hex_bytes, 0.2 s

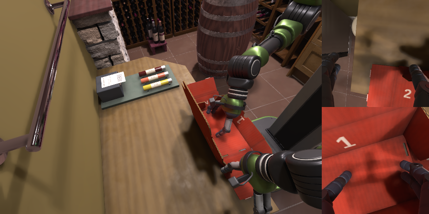R 150 568 346, -35 94 1, -7 -3 100, 90, tips 0 -54 146, 12 53 147, -12 55 146. L 160 531 86, -19 96 -23, -31 16 94, 126, tips 0 73 146, 12 -74 147, -12 -74 147. Base. Camera 1410, -10 78 61, 99 12 0

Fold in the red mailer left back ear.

8008008008008008004E58008008008008008008007F380370A8A87DD7858727E2000800800800800800800800800800800800800
